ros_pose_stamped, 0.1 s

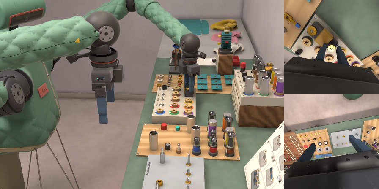R 508 -539 347, 0 0 -100, 0 100 0, 110. L 753 191 82, 0 1 -100, 48 -88 0, 33. Base. Camera 676 -1408 793, -8 90 -42, 100 7 -3
right_pose: {position: {x: 0.5077, y: -0.5392, z: 0.3468}, orientation: {x: 0.000, y: -1.000, z: -0.001, w: 0.001}}
right_gripper: {position: 0.1100}
left_pose: {position: {x: 0.7532, y: 0.1912, z: 0.0819}, orientation: {x: -0.969, y: -0.248, z: -0.001, w: 0.003}}
left_gripper: {position: 0.0329}
base: {forward: 0.0000, left: 0.0000, turn_left: 0.000}

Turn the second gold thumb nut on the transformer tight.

right_pose: {position: {x: 0.5075, y: -0.5393, z: 0.3468}, orientation: {x: 0.000, y: -1.000, z: -0.001, w: 0.001}}
left_pose: {position: {x: 0.7540, y: 0.1914, z: 0.0816}, orientation: {x: -0.874, y: -0.486, z: 0.000, w: 0.001}}
